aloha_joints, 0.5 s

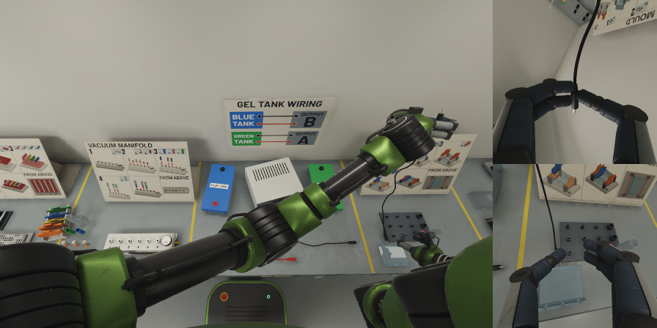R joints 79 9 74 42 -106 -5, 325 -623 966, 70 -19 -69, -2 -97 24, 26, tips 0 -22 145, 12 21 147, -12 21 147. L joints -61 48 69 -29 -59 -52, 510 -510 1392, 27 -93 -24, 85 35 -39, 4, tips 0 11 128, 12 -9 130, -12 -10 131. Torso joints 836. Base. Head 0 57. Camera 102 -5 1828, 54 0 -84, 0 -100 0
[-1.057, 0.830, 1.213, -0.510, -1.033, -0.909, 0.03, 0.000, 0.011, 0.128, 0.012, -0.009, 0.130, -0.012, -0.010, 0.131, 1.376, 0.164, 1.293, 0.728, -1.858, -0.094, 0.21, 0.000, -0.022, 0.145, 0.012, 0.021, 0.147, -0.012, 0.021, 0.147, 0.836, 0.000, 0.000, 0.000, 0.000, 1.001]

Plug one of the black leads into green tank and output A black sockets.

[-1.061, 0.913, 1.257, -0.493, -1.133, -0.976, 0.00, 0.000, 0.002, 0.122, 0.012, -0.002, 0.126, -0.012, -0.002, 0.126, 1.376, 0.163, 1.293, 0.728, -1.858, -0.094, 0.21, 0.000, -0.023, 0.145, 0.012, 0.021, 0.146, -0.012, 0.021, 0.146, 0.836, 0.000, 0.000, 0.000, 0.001, 1.001]
